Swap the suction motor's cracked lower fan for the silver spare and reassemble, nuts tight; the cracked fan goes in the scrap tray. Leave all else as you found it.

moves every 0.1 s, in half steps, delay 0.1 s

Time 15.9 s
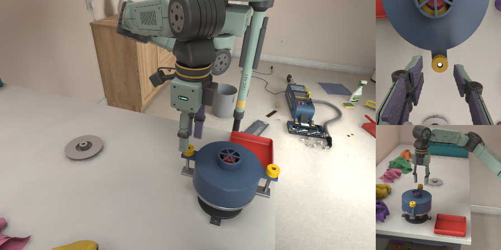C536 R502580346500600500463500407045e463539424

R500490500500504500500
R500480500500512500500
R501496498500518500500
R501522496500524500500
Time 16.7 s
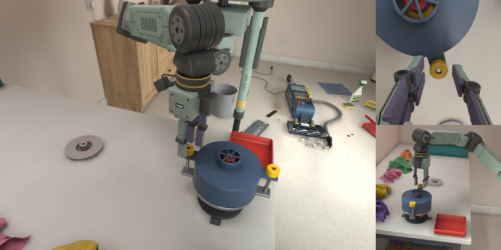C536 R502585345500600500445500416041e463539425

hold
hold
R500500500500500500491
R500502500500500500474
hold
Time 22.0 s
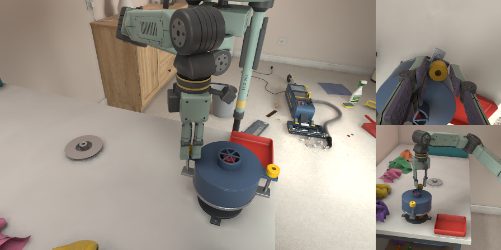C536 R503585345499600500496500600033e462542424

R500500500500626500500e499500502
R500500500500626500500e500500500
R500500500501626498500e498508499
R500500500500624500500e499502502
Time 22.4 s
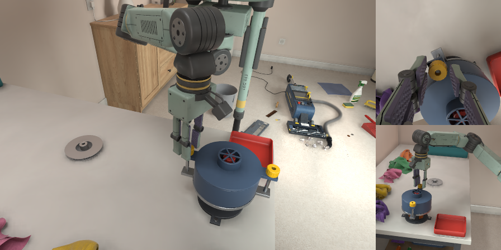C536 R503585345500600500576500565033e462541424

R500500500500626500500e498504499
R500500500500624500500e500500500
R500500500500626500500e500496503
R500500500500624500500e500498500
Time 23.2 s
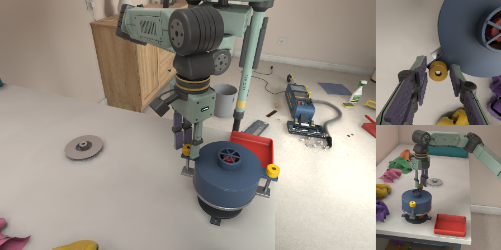C536 R503585345500600500547500412033e462541424

R500500500500598500487
R500502500500522500500
R500498500500442500500
R500500500500394500500e491534486
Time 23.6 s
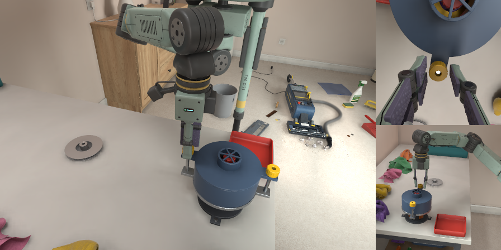C536 R503585345500600500490500400033e462541424

R500500500500380500500
R500502500500378500500
R500500500500378500500
R500500500500376500500
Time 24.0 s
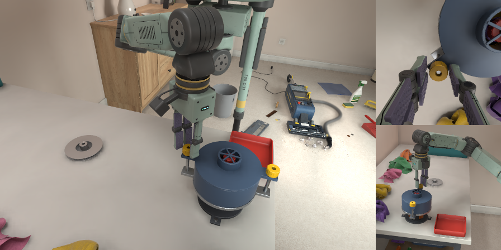C536 R503585345500600500566500425029e460548422

R500500500499376502500e500506497
R500500500499376502500
R500500500500374500494e501500498
R501500498500376500500e502494501
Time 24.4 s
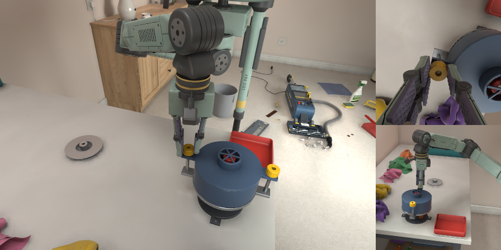C536 R503585345500600500600500505024e460551421

R500500500500376500500
R500500500500374500500e500494503
R500500500500374500500
R501500498500376500500e500504497
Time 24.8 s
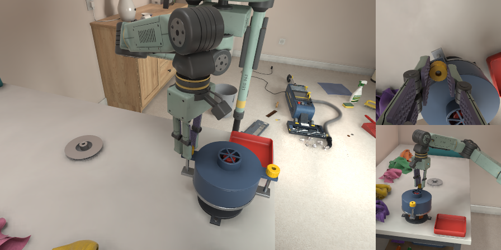C536 R502585345500600500558500581023e460550421

R501500498500374500500e502494501
R502500501500378500500
R500500500500376500500e500506497
R502500501500376500500e502494501
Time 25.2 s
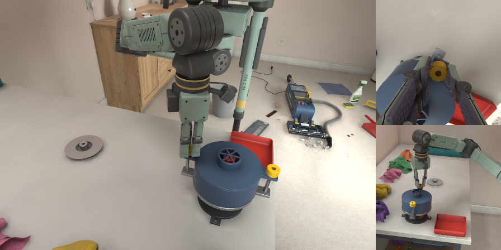C536 R502585345500600500473500596023e460550421

R502500501500376500500
R502500501500378500500e502494501
R502500501500376500500
R500500500500384500500e500506497
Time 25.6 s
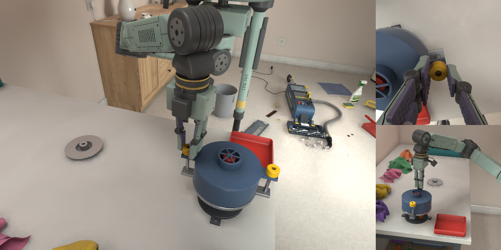C536 R502585345500600500408500539023e460550421

R500500500500398500500
R500500500500436500500
hold
hold
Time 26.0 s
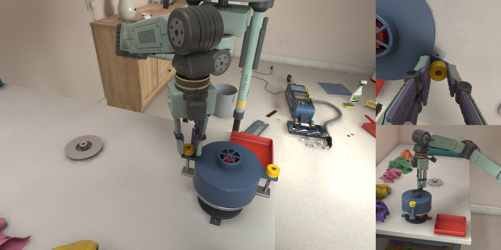C536 R503585345500600500404500471023e460552420

R500500500500500500500
hold
R500500500500506500510
R500500500500542500500
R500500500500582500500
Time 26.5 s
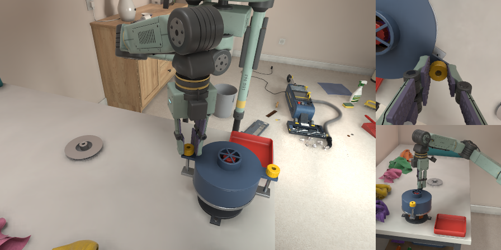C536 R503585345500600500404500473026e460552420

R500500500500610500500
R502500501500620500500
R500500500500622500500
R500498500500624500500
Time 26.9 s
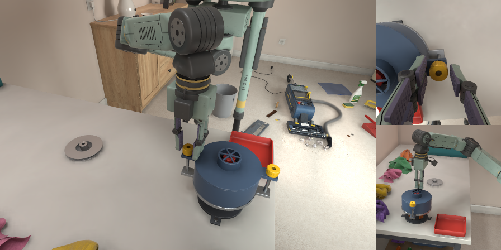C536 R503585345500600500413500549034e460548422

R500498500500626500500
R500500500500626500500
R500500500500626500500e502486507
R500500500498624499500
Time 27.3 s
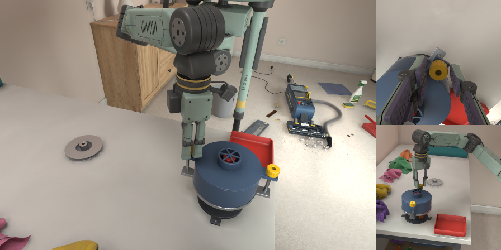C536 R503585345499600500485500599034e462542424

R500500500498626499500e497506500
R499500502500624500500
R500502500501622498500e500504497
R500498500500622500500e500500500
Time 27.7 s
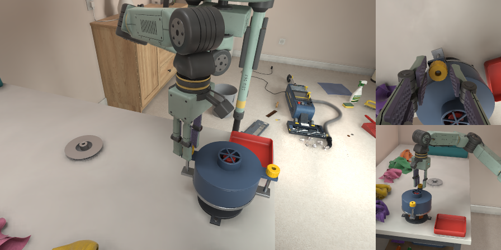C536 R503585345500600500569500573034e462541425

R500500500500624500500e497506498
R500500500500624500500e500500500
R500500500500624500500e498504499
R500500500500622500500e500500500
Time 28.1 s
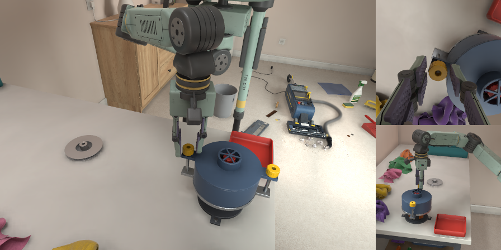C536 R503585345500600500600500492034e462541424

R500500500500624500500e502496501
R500500500500624500500e502498501
R500500500500622500500e500502500
R500500500500622500500e498502499
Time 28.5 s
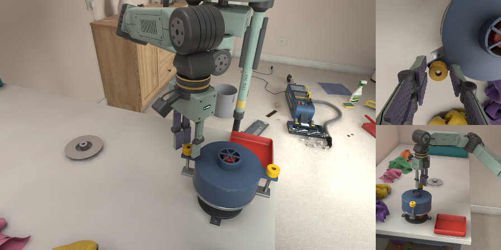C536 R503585345500600500557500418034e462541424

R500500500500620500500e500498500
R500500500500596500486e497508498
R500500500500520500500
R500500500500442500500
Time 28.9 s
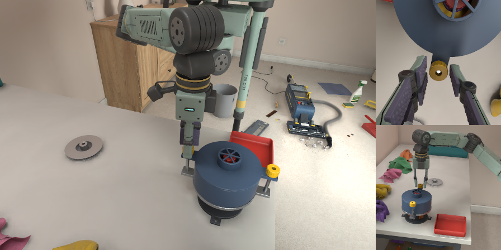C536 R503585346500600500487500401030e462541424

R500500500500396500500
R502500501500382500500e492536487
R502500501500374500500
R502500501500372500495
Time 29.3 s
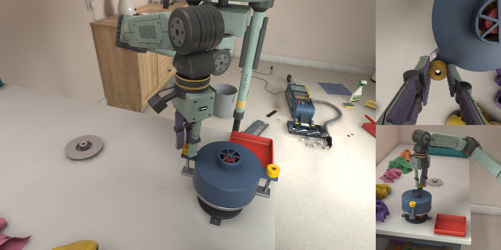C536 R503585345500600500556500417024e461547422

R500500500500372500500e498504499
R500500500500376500500
R499500502500376500500e500506497
R500500500500374500500e500496503
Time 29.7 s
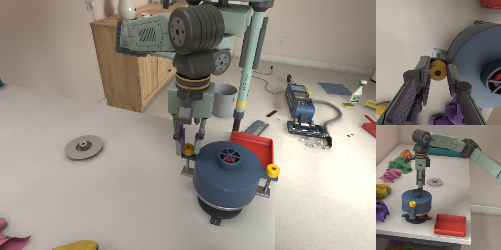C536 R503585345500600500600500493023e460550421

R500500500500376500500
R500500500500376500500e500498500
R500500500500374500500e502496501
R500500500499376502500
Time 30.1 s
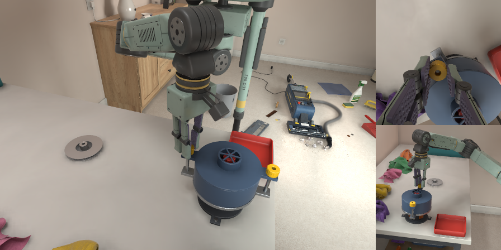C536 R503585345500600500568500573023e460550421

R500500500500374500500e502496501
R500500500500376500500
R500500500500374500500e500506497
R501500498500376500500e501498498
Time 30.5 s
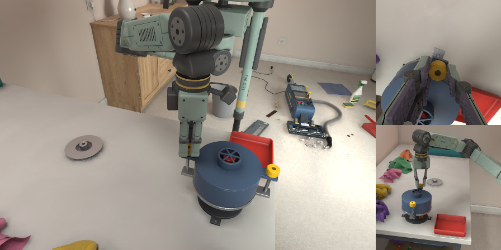C536 R503585346500600500485500599023e460550421

R501500498500374500500
R501500498500376500500e500496503
R501500498500376500500e500494503
R501500498500376500500
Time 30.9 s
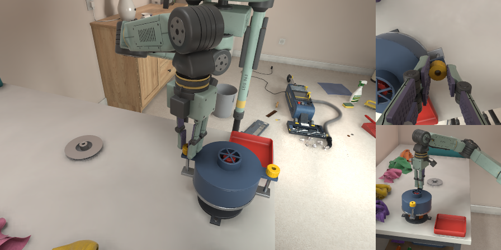C536 R502584346500600500413500549023e460550420

R501500498500384500500
R503500500500396500500
R503500500500436500500
R503500500500474500500
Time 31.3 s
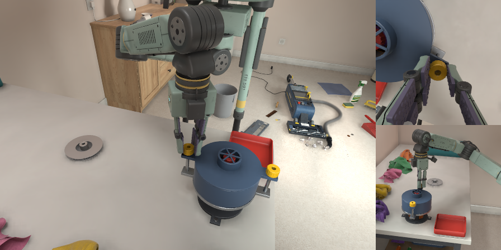C536 R502584345500600500404500474023e460553419

hold
hold
R503500500500544500510
R503500500500588500500
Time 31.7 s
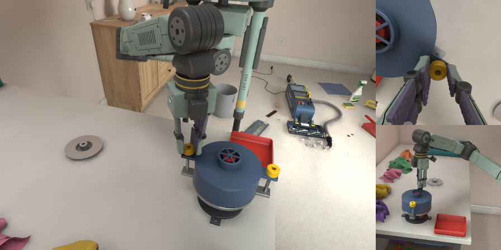C536 R502584345500600500404500471023e460554419

R503500500500614500500
R499500502500620500500
R497500500498624499500e502466517
R500500500500626500500
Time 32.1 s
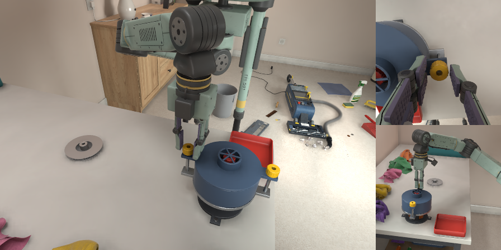C536 R503585345500600500413500550034e460550420

R500498500500622500500
R500498500500626500500
R500500500498626499500
R500500500498626499500e502492504
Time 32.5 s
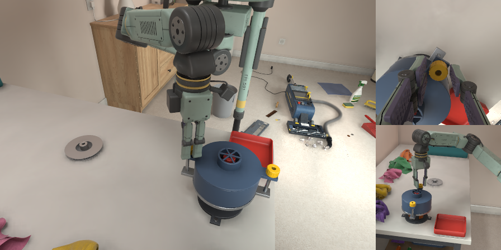C536 R503584345500600500485500599034e462543423

R500500500500624500500
R500502500501622498500e500506497
R500498500500624500500
R500500500500622500500e498504499
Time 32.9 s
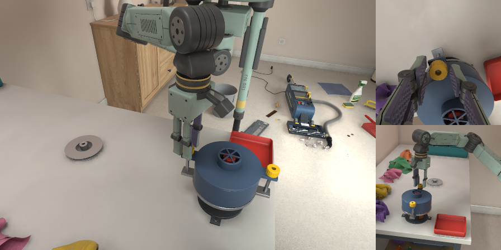C536 R503585345500600500568500573034e462541424

R500498500500624500500e499500502
R500502500500626500500e497508498
R500500500500626500500e499498502
R500500500500624500500e497508498
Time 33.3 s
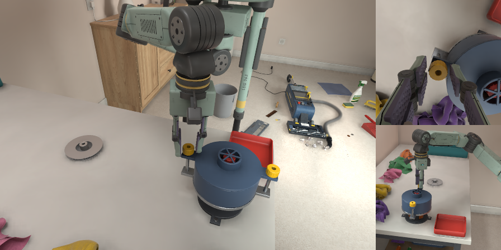C536 R503584345500600500600500493034e462541424

R500500500500626500500
R500502500500624500500e500500500
R500498500500622500500e500498500
R500500500500624500500e498506499
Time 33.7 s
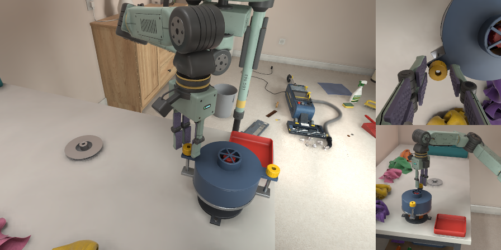C536 R503584345500600500556500417034e462540424

R500500500500616500500e500502500
R500500500500598500486
R500500500500522500500
R500500500500442500500
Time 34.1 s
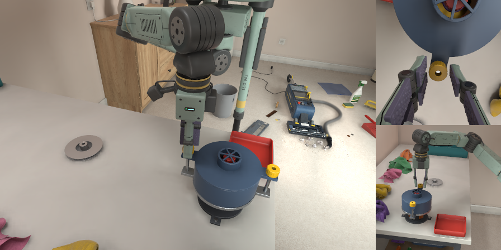C536 R503584345500600500486500401031e462540424

R500500500500394500500
R500500500500378500500
R502500501500376500500
R500500500500376500495e494536485
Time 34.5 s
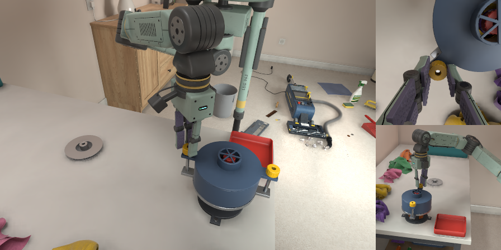C536 R503584345500600500557500418024e461545423

R500500500500378500500
R500500500500376500500e498516493
R500500500500372500500e500500500
R500500500500374500500
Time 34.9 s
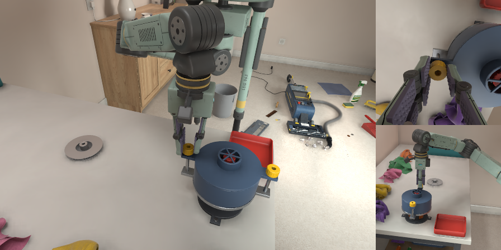C536 R503584345500600500600500494023e460550420

R500500500500378500500e500494503
R500500500500376500500
R500500500500376500500e498506499
R500500500500374500500e502496501
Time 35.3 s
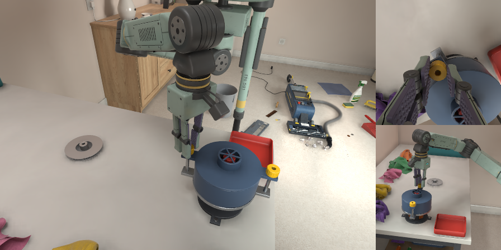C536 R503584346500600500567500574023e460550421

R500498500500378500500
R501498498500374500500e502496501
R501498498500376500500e500494503
R501498498500376500500
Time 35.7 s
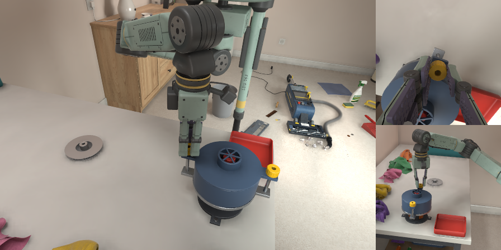C536 R502584346500600500485500599023e460550420

R501498498500374500500e500496503
R501496498500374500500
R501496498500378500500e500506497
R501496498500378500500e502494501
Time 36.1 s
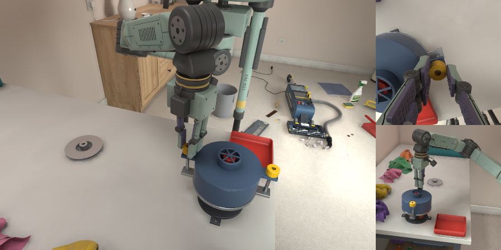C536 R502584345500600500413500549023e460550420

R503494500500384500500
R502494501500396500500
R500500500501434498500
hold
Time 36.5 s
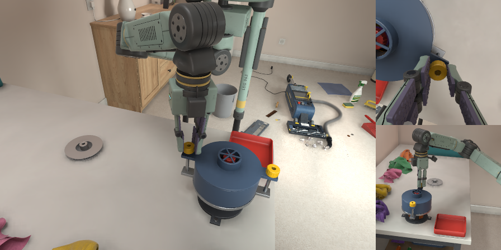C536 R503583345500600500403500474023e460551420

R500500500500496500500
hold
R500496500500504500500
R500482500500526500500
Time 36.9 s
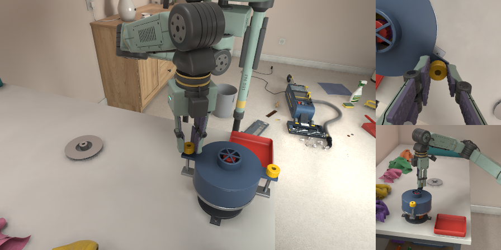C536 R502583345500600500405500469023e460552419

R499468502500552500500
R483468510500578500500e500464523
R462484521500596500500e486466542
R432524534500604500500
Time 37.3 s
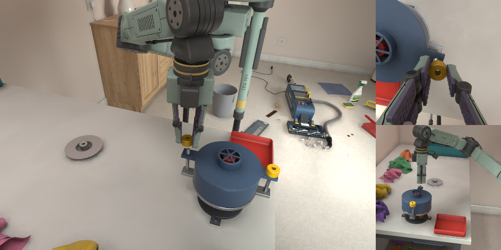C536 R500578347500600500401500512023e461547421

R415564543500604500500
R411600545501608498500
R424614541498608499500
R447614528500606500500
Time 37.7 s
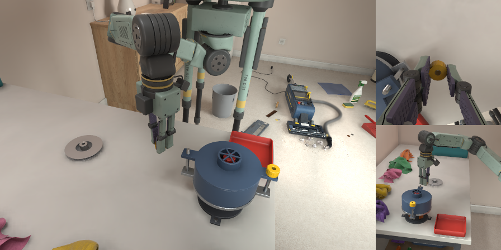C536 R483593355500600500437500578023e452548436

R467602518500604500500
R483586510500608500500
R494564505500604500500
R497538500500588500500
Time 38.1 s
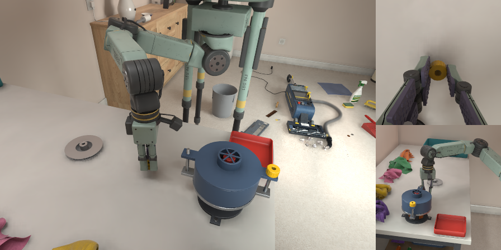C536 R477613359500600500508500600023e446553444

R498522499500570500500
R500508500500540500500
R502502501500514500517
hold
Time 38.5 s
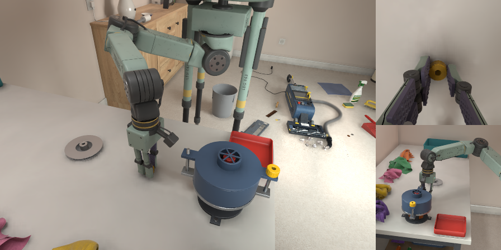C536 R477617359500600500548500588024e447552444

R500500500500500500500
hold
hold
hold
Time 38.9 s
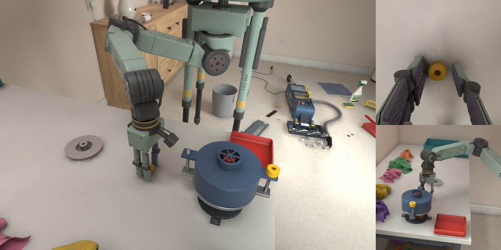C536 R477617359500600500548500588041e447552444

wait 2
R500484500500524500500
R500462500500552500500e505484504
R507422498500576500500e508480499
R516388492500592500500e513476490
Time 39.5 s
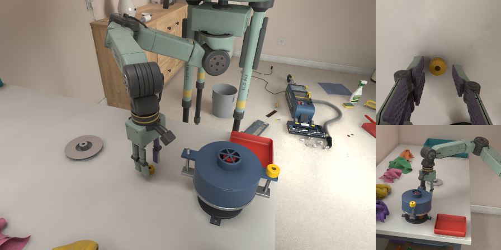C536 R477612359500600500568500573041e447550444

R538370486500600500500e528456473
R560372477500602500500e540450457
R586384465500604500500e551454438
R604402458500604500500e563458423
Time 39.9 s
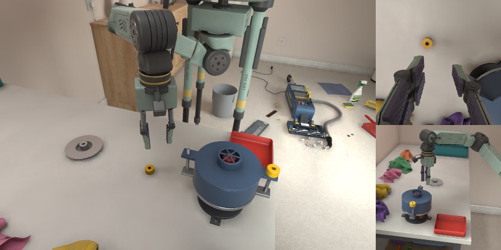C536 R486585355500600499600500509041e452543440

R620426453500602500500e569470415
R634444448500604500500e580476410
R639468445500604500500e587488408
R638486443500602500500e591492416
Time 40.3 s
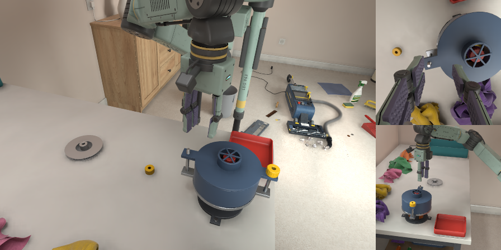C536 R512570345500600500579500439041e467536422

R636506445498602499500e590506417
R634524448498604499500e591506429
R608546459498604499500e571508449
R576558469498602499500
